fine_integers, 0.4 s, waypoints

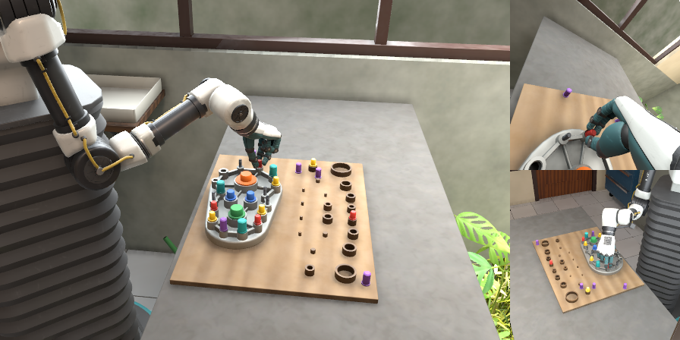R 482 -218 73, 5 1 -100, 95 29 6, 7, tips 15 35 125, 24 57 126, 6 56 126, -10 43 56, -22 42 51. Base. Camera -125 -1140 687, 47 73 -50, 84 -54 0
48167,-21764,7252,18448,24981,669,684,1528,3461,12509,2378,5655,12551,624,5635,12572,-980,4277,5605,-2170,4168,5057,0,0,0

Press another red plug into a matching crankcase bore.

49551,-22531,9149,18462,25001,647,2308,1523,2837,12401,2362,6479,12522,630,6580,12548,-981,4077,6006,-2170,3968,5557,24,14,1
